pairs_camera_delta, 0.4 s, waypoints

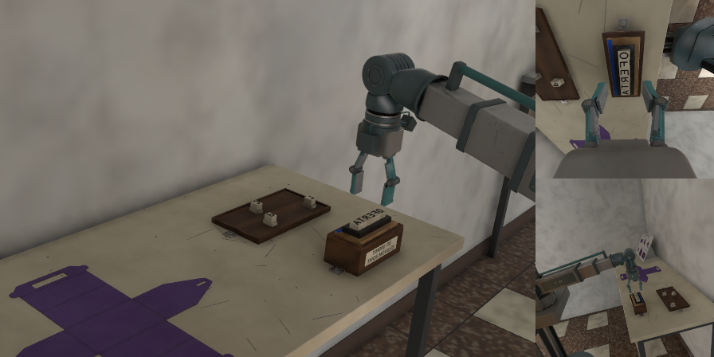R 195 26 1347, -8 92 39, 75 31 -58, 56. Base. Camera 659, 8 -92 -38

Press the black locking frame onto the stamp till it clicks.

position x=+4 y=-45 z=-19 rotation rx=-0.1 ry=+0.0 rz=+0.0 | base forward=+0 left=+0 turn_left=+0.0
